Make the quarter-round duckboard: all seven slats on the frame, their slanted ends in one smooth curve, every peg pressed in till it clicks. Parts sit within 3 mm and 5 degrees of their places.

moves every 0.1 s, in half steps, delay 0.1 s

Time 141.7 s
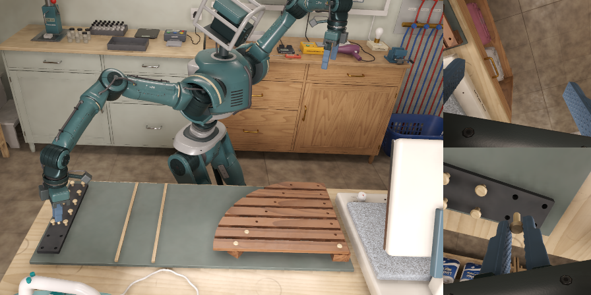C533 R392712465487599493559502419015e421631536 L609629599500600500547500588110e585593667

R613498502500468497500e513466510
R612500504501468498500
R612500504501468498500
R613500502500468500500
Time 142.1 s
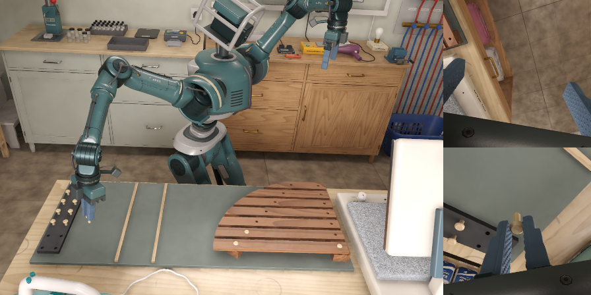C533 R415711466489599490576502435015e424622538 L609629599500600500547500588110e585593667

R613500502498468499500
R613500505501468498500
R612500504501468498500
R612502504501468498500
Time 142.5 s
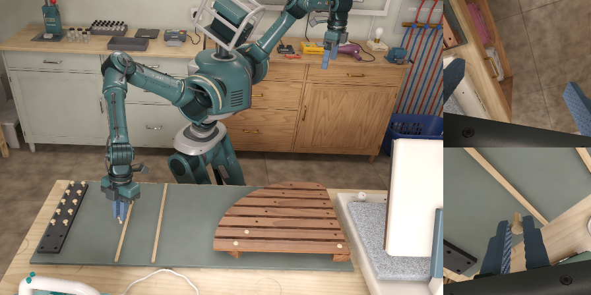C533 R439711467492599488589502455015e428618536 L609629599500600500547500588110e585593667

R613500502501470498500
R612500504500468500500
R613500505500468500500
R613500505498468499500
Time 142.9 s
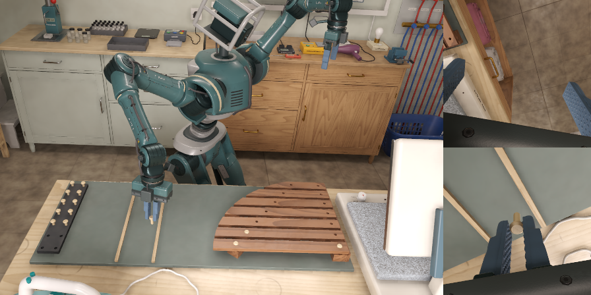C533 R463712467495599488597502477015e432618529 L609629599500600500547500588110e585593667

R612500504501468498500
R612502504501468498500
R613502505500468500500
R613500505500468500500
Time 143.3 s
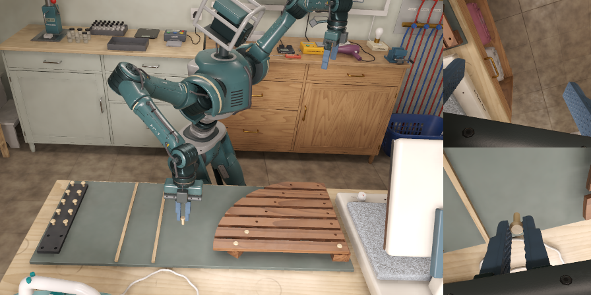C533 R487712468499599487600501500015e437622519 L609629599500600500547500588110e585593667

R614500504500468500500
R613502502501468498500
R612502504500468497500
R613500505498468499500
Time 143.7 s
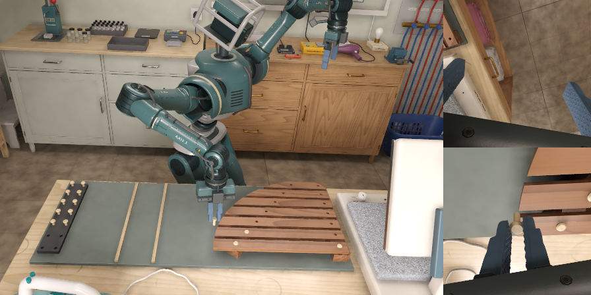C533 R511712469501599488597502524015e445633505 L609629599500600500547500588110e585593667

R610500506500470500500
R609502504500470500500e582674455
R610502503498470499500
R616498505498468499500
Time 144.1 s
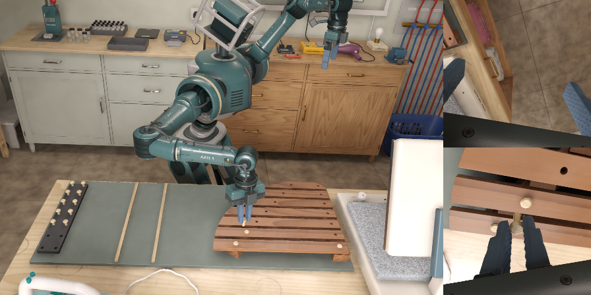C533 R534713470504599489590501544015e458663493 L609629599500600500547500588110e585593667

R615502509500468500500
R616502508500466500500
R615502506498466499500
R612504507498468499500
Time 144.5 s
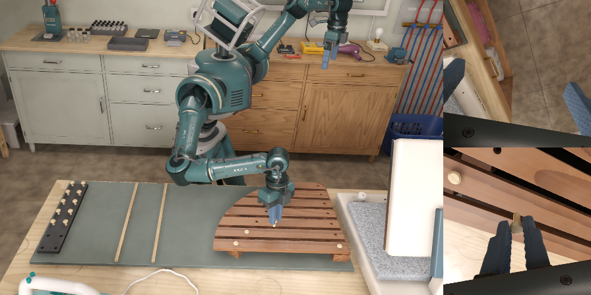C533 R558713471507599491576500565015e485681491 L609629599500600500547500588110e585593667

R612506507498468499500
R612510504500468497500
R612516504500470497500
R607520506500470500500
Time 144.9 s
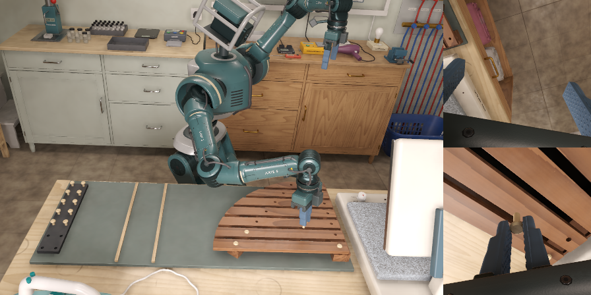C533 R582714472509599493559500581015e508683494 L609629599500600500547500588110e585593667

R593520505498474499500
R574518503500480497500
R550516498500486497500
R531512499500490497500
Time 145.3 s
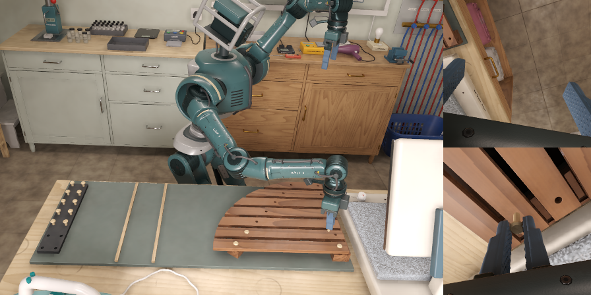C533 R602718474510599495543500590015e527679501 L610629599500600500547500588110e585593667

R517506501
R508502499
R503502500500500500500
hold
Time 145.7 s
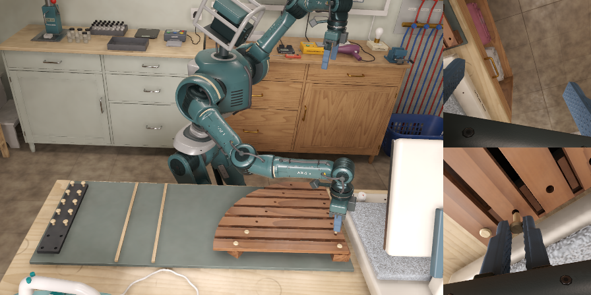C533 R607720474512599496538500592015e531677504 L609629599500600500547500588110e585593667

R500500500
hold
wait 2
R500502497
R498504496
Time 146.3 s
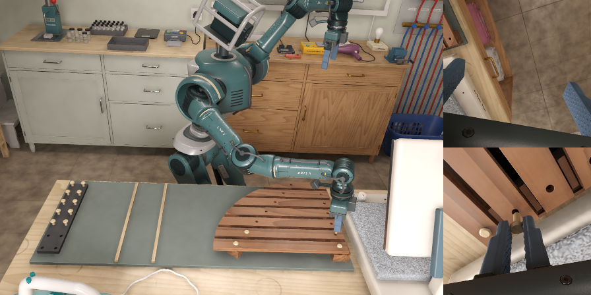C533 R607720474511599496538500592015e532677504 L609629599500600500547500588110e585593667

R500508497
R500510500
R500512500
R500510500
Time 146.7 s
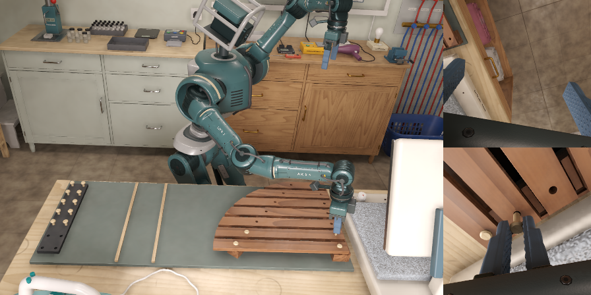C533 R607722473511599496538500592015e532677504 L609629599500600500547500588110e585593667

R500508500
hold
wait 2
R500504500
R500510500
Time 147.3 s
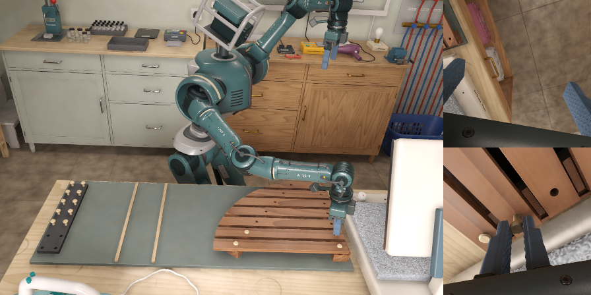C533 R607723473511599496538500592015e532678504 L609629599500600500547500588110e585593667

R500514500
R500514500500500500510
R500510500
hold
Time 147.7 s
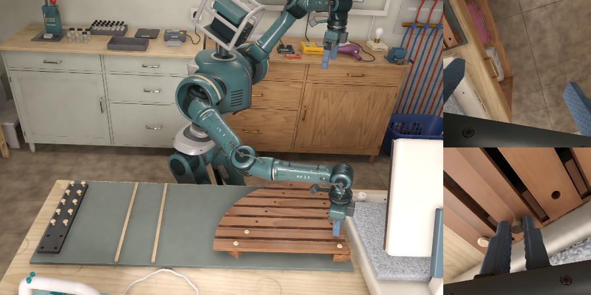C533 R607725473511599496538500592015e531679504 L609629599500600500547500588110e585593667

R500498500500500500500
R500496500
R500484500
R502472501
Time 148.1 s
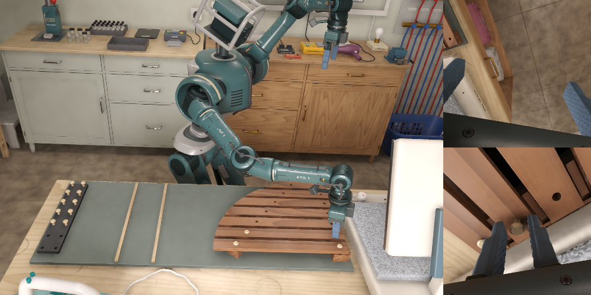C533 R606725473511599496538500592025e531679504 L609629599500600500547500588110e585593667

R513476510
R524492521
R520506516
R508512506
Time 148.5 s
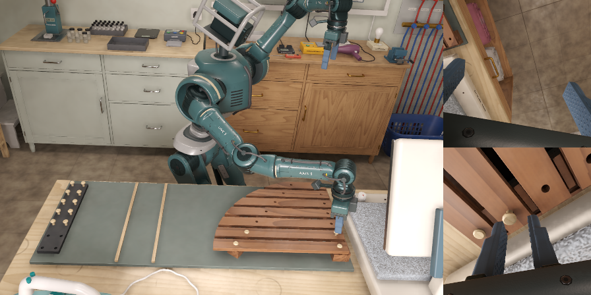C533 R609721476511599496538500592025e534677505 L609629599500600500547500588110e585593667

R500520500
R500528500
R500536500
R500544500
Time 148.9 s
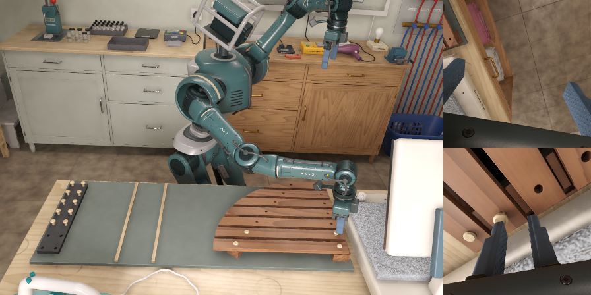C533 R610724476512599495538500592025e535678506 L609629599500600500547500588110e585593667

R501534498
hold
hold
hold
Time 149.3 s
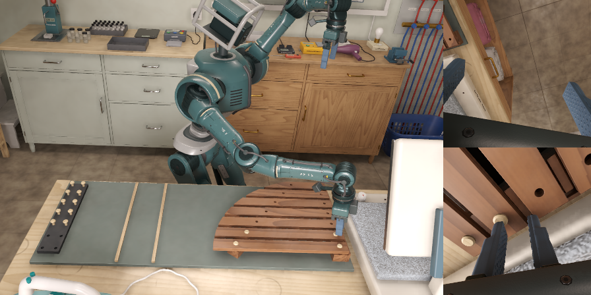C533 R610725476512599494538501592025e535679507 L609629599500600500547500588110e585593667

hold
R500510500
R500486500e495488491
R501460498
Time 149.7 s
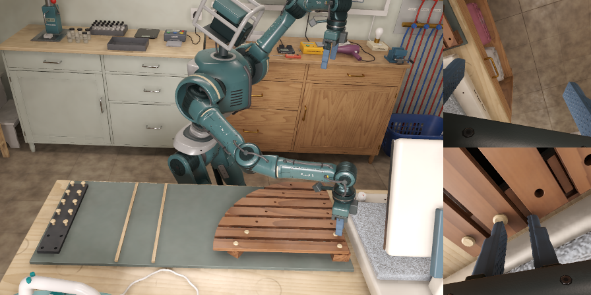C533 R610725477511599495538501592025e535679507 L609629599500600500547500588110e585593667

R500440500
R499448502
R500464500
R500482500
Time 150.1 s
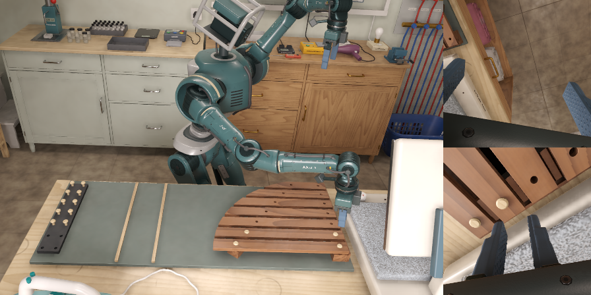C533 R610715476511599496538500592025e535674505 L609629599500600500547500588110e585593667

hold
hold
hold
B500500499
B501503492
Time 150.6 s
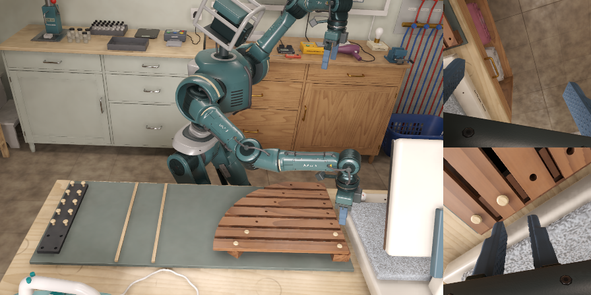C533 R610713476511599496538500592025e535673505 L609629599500600500547500588110e585593667

B504509478
B507515461
B510520447
B512524436
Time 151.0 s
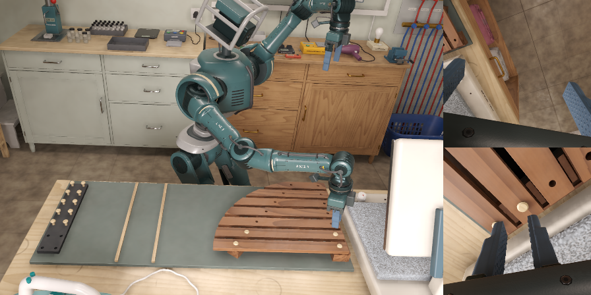C533 R602713471511599495546500589025e531673506 L611629593500600500554500584110e591593664

B513526430
B514527428
B514526430
B512523437
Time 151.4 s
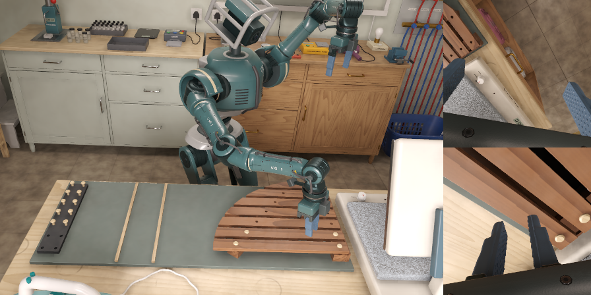C533 R580713461510599493563500578025e517673509 L614629579500600500570500571110e608593652

B510519447
B507515460
B504509475
hold
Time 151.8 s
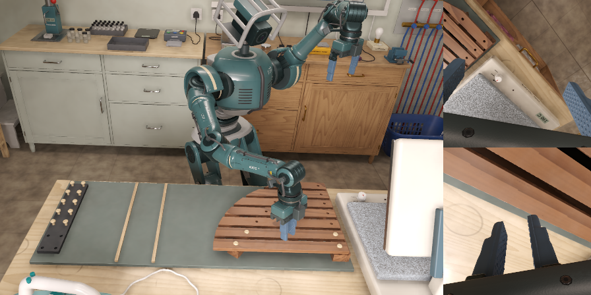C533 R563714456509599491573499568025e507673514 L613629568500600500580500560110e619593641

hold
hold
hold
hold
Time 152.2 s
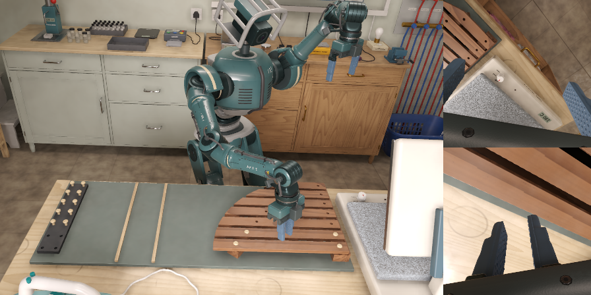C533 R562714456509599491574500567025e506673514 L613629567500600500580500560110e620593639

hold
R489500501500504500500
R472500503500508500500
R444502507500514500500
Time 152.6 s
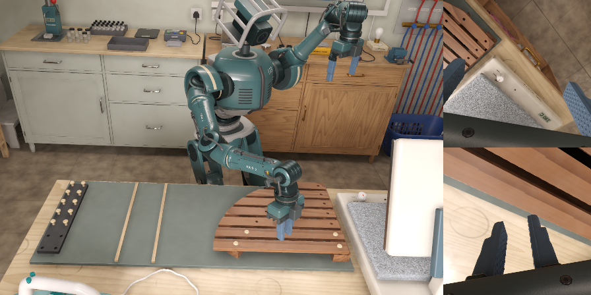C533 R560713457508599491575500566025e505673514 L613629567500600500580500560110e620593639

R423502510500520500500
R403502513500526500500
R393500513500530500500
R388500513502532501500
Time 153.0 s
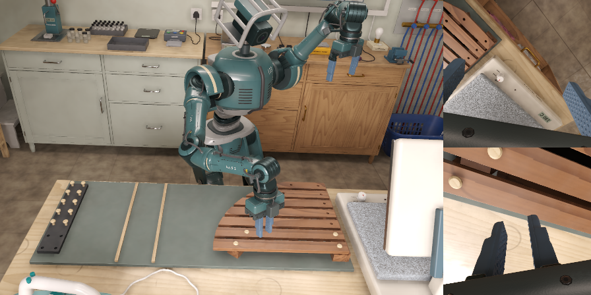C533 R543714459507599489585500553025e489679514 L613629567500600500580500560110e620593639

R388500513502532501500
R389502514501530498500
R389502514501530498500
R389500514502530501500
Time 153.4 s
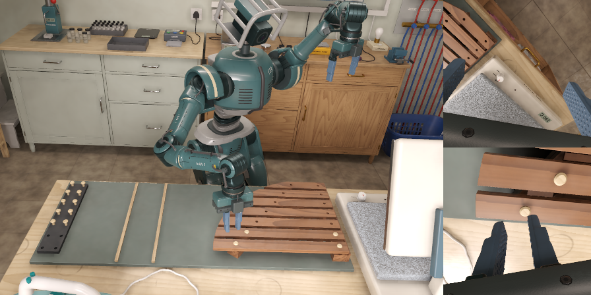C533 R519713462504599488595500532025e468682517 L613629567500600500580500560110e620593639

R390500513502530501500
R389500512500532500500e412470537
R388500513500532500500e410456543
R388500513500530500500
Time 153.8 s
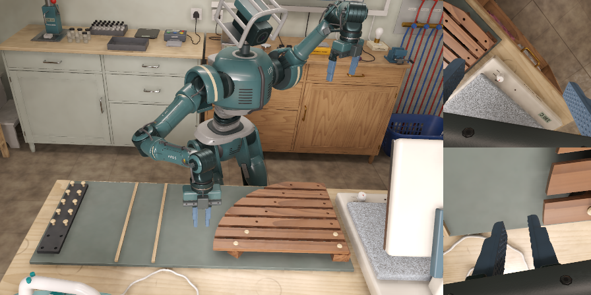C533 R496713464501599487600500510025e449678525 L613629567500600500580500560110e620593639

R388502513502530501500
R388500513502532501500
R389500514500532500500
R389498514500530500500
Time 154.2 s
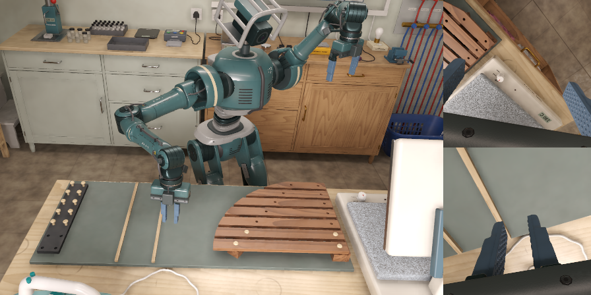C533 R472713467498599488599501487025e433664535 L613629567500600500580500560110e620593639

R388498513500530500500
R388498513500532500500
R386500515500532500500
R386500515500530500500
